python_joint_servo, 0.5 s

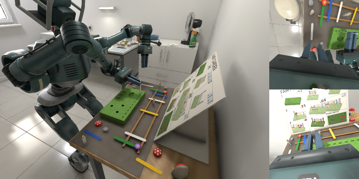R joints 121 -14 -117 113 -134 96 -45, 441 85 104, 97 1 -26, 1 -100 0, 11. L joints 130 69 -112 116 -65 83 -141, 398 261 131, 11 -25 -96, -13 -96 24, 24. Torso joints 234. Base. Camera 671 -448 432, -37 76 -54, 90 44 0
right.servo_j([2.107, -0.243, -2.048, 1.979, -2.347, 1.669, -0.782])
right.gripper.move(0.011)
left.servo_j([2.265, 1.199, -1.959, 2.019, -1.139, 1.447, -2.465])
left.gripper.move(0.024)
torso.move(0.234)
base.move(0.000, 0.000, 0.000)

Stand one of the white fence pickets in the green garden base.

right.servo_j([2.089, -0.255, -2.068, 1.973, -2.361, 1.671, -0.765])
right.gripper.move(0.000)
